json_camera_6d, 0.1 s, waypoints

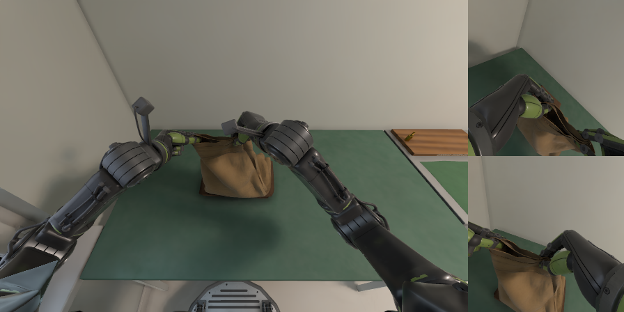R 5 -49 515, -41 36 84, 3 -91 41, 0, tips 14 36 126, 24 48 125, 7 51 126, -10 43 56, -22 42 51. L -112 -51 518, 72 -9 69, 67 32 -67, 0, tips 14 -39 125, 23 -49 125, 7 -50 125, -10 -43 56, -22 -42 51. Base. Head 0 48. Camera 1408, 0 -67 -75
{"right": {"position": [0.005, -0.049, 0.515], "rotation": [-0.913, -0.196, -0.358, 0.034, -0.911, 0.412], "gripper": 0.000, "thumb": [0.014, 0.036, 0.126], "index": [0.024, 0.048, 0.125], "middle": [0.007, 0.051, 0.126], "ring": [-0.010, 0.043, 0.056], "little": [-0.022, 0.042, 0.051]}, "left": {"position": [-0.112, -0.051, 0.518], "rotation": [0.153, -0.944, -0.291, 0.675, 0.315, -0.667], "gripper": 0.000, "thumb": [0.014, -0.039, 0.125], "index": [0.023, -0.049, 0.125], "middle": [0.007, -0.050, 0.125], "ring": [-0.010, -0.043, 0.056], "little": [-0.022, -0.042, 0.051]}, "base": [0.000, 0.000, 0.000], "head": [-0.001, 0.839]}

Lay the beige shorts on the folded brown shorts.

{"right": {"position": [0.002, -0.047, 0.544], "rotation": [-0.912, -0.208, -0.353, 0.018, -0.881, 0.473], "gripper": 0.000, "thumb": [0.019, 0.072, 0.109], "index": [0.018, 0.033, 0.118], "middle": [0.004, 0.034, 0.116], "ring": [-0.011, 0.043, 0.056], "little": [-0.021, 0.041, 0.051]}, "left": {"position": [-0.116, -0.047, 0.544], "rotation": [0.151, -0.964, -0.218, 0.687, 0.261, -0.678], "gripper": 0.000, "thumb": [0.019, -0.074, 0.108], "index": [0.019, -0.033, 0.118], "middle": [0.004, -0.035, 0.117], "ring": [-0.010, -0.043, 0.056], "little": [-0.022, -0.042, 0.051]}, "base": [0.000, 0.001, 0.000], "head": [0.007, 0.837]}
